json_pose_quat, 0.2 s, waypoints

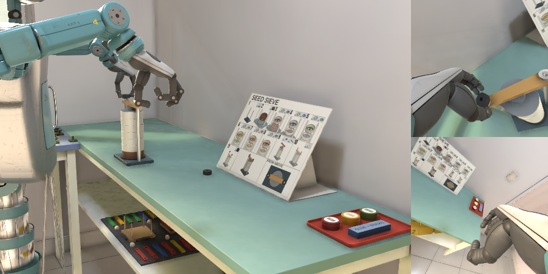R 410 -401 1099, 0 0 -100, 100 0 0, 21, tips 16 21 106, 17 72 107, 6 44 74. L 408 491 1024, -1 -1 -100, -86 -51 1, 43, tips 15 -18 124, 24 -76 125, 6 -76 125. Base. Camera 251 -1492 1273, 24 95 -21, 97 -24 0
{"right": {"position": [0.410, -0.401, 1.099], "rotation": [0.001, -0.705, -0.709, -0.002], "gripper": 0.021, "thumb": [0.016, 0.021, 0.106], "index": [0.017, 0.072, 0.107], "middle": [0.006, 0.044, 0.074]}, "left": {"position": [0.408, 0.491, 1.024], "rotation": [0.006, 0.869, -0.496, -0.004], "gripper": 0.043, "thumb": [0.015, -0.018, 0.124], "index": [0.024, -0.076, 0.125], "middle": [0.006, -0.076, 0.125]}, "base": [0.000, 0.000, 0.000]}

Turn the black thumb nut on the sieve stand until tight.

{"right": {"position": [0.410, -0.400, 1.099], "gripper": 0.022, "thumb": [0.016, 0.021, 0.107], "index": [0.016, 0.072, 0.107]}, "left": {"position": [0.409, 0.492, 1.024], "rotation": [0.007, 0.963, -0.271, -0.002], "index": [0.024, -0.075, 0.125], "middle": [0.006, -0.077, 0.125]}}
